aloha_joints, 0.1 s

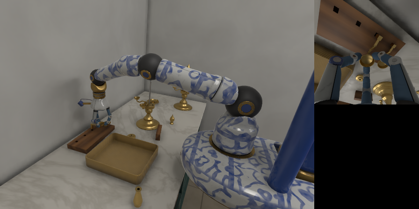R joints -7 71 -31 49 33 67 69, 689 -56 82, 0 0 -100, 5 -100 0, 28, tips 0 -22 146, 19 11 146, -19 11 146. Torso joints 576. Base. Camera 150 614 555, 30 -87 -39, -93 -36 7
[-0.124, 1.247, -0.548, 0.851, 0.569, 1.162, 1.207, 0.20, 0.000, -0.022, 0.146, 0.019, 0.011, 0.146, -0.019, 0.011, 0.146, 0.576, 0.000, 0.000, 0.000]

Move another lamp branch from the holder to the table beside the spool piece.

[-0.124, 1.242, -0.549, 0.850, 0.568, 1.168, 1.208, 0.09, 0.000, -0.010, 0.141, 0.003, 0.002, 0.138, -0.005, 0.003, 0.139, 0.576, 0.000, 0.000, 0.000]
